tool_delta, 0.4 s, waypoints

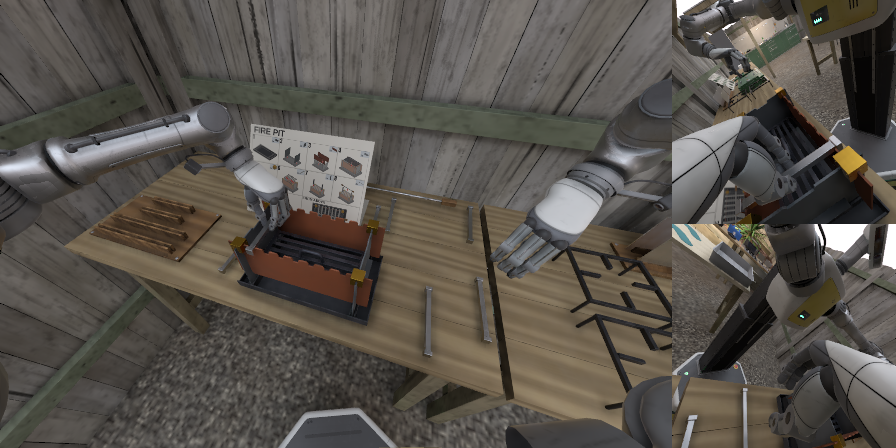R 322 357 251, -22 98 1, -75 -16 -64, 42, tips 14 22 134, 25 80 135, 7 79 135, -11 81 132. L -164 427 413, -4 99 -9, -93 -1 36, 7, tips 16 -36 135, 24 -60 135, 6 -60 135, -11 -58 131. Base. Camera 603, 0 72 69, 100 0 0

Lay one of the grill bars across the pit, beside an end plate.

R500500500500500500501t500500500i499500500m500500500r500499500 L500500500500500500510t499506500i499493500m500494500r500493500
